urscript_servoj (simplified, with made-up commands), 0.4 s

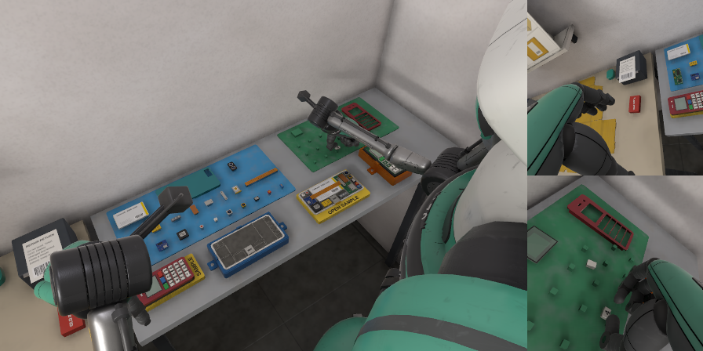R joints 11 12 8 82 -26 -98 102, 399 -451 15, 6 -2 -100, -40 -92 0, 7, tips 18 31 106, 18 63 108, 6 44 74, -10 40 66, -22 39 60. L joints 19 52 0 134 49 -99 34, 415 274 340, 0 0 -100, -100 0 0, 96, tips 15 12 123, 21 -106 124, 4 -106 125, -12 -107 122, -28 -104 102. Torso joints 341. Base. Camera 116 328 812, 39 -53 -75, -83 -56 -3
right: servoj([0.1873, 0.2078, 0.1405, 1.4390, -0.4606, -1.7074, 1.7796])
right: rq_move(237)
right: set_thumb([0.018, 0.031, 0.106])
right: set_index([0.018, 0.063, 0.108])
right: set_middle([0.006, 0.044, 0.074])
right: set_ring([-0.010, 0.040, 0.066])
right: set_little([-0.022, 0.039, 0.060])
left: servoj([0.3400, 0.9125, -0.0006, 2.3384, 0.8530, -1.7272, 0.5903])
left: rq_move(0)
left: set_thumb([0.015, 0.012, 0.123])
left: set_index([0.021, -0.106, 0.124])
left: set_middle([0.004, -0.106, 0.125])
left: set_ring([-0.012, -0.107, 0.122])
left: set_little([-0.028, -0.104, 0.102])
set_torso([0.341])
set_base([0.000, 0.000, 0.0000])

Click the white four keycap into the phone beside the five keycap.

right: servoj([0.1331, 0.2221, 0.1067, 1.4458, -0.4583, -1.5992, 1.8886])
right: set_index([0.018, 0.062, 0.108])
right: set_little([-0.021, 0.039, 0.060])
left: servoj([0.3389, 0.9122, -0.0012, 2.3375, 0.8520, -1.7258, 0.5897])
set_base([0.000, 0.000, 0.0004])
